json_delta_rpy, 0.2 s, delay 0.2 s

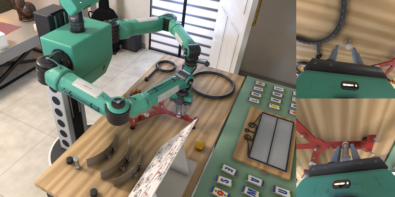R 627 61 75, 0 -2 -100, 99 15 0, 32. L 569 323 90, 0 0 -100, 0 -100 0, 44. Base. Camera 968 -973 1006, -36 70 -62, 88 48 3

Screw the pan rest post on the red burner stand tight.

{"right": {"position": {"x": 0.4, "y": 0.1, "z": 0.0}, "rotation": {"roll": 0.0, "pitch": 0.4, "yaw": 23.3}}}
